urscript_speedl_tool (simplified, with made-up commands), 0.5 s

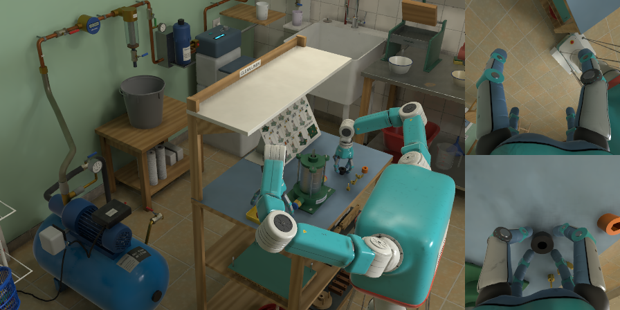R 510 1455 2110, 0 100 0, 62 0 -78, 45, tips 0 -29 123, 30 0 123, 0 29 123, -29 0 123. L 134 1174 1462, 0 100 0, 47 0 88, 126, tips 0 73 123, 73 0 123, 0 -73 123, -73 0 123. Base. Camera 1486, 0 55 84, 100 0 0

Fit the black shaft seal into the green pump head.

right: speedl(in_tool([0.000, 0.001, 0.006, 0.00, 0.00, 0.00]), a=5)
right: rq_move(197)
right: set_thumb([0.000, 0.012, 0.000])
right: set_index([-0.011, 0.000, 0.000])
right: set_middle([0.000, -0.016, 0.000])
right: set_ring([0.014, 0.000, 0.000])
left: speedl(in_tool([0.000, 0.000, 0.000, 0.00, 0.00, 0.00]), a=5)
left: rq_move(0)
left: set_thumb([0.000, 0.000, 0.000])
left: set_index([0.000, 0.000, 0.000])
left: set_middle([0.000, 0.000, 0.000])
left: set_ring([0.000, 0.000, 0.000])
set_base([0.000, 0.000, 0.000])
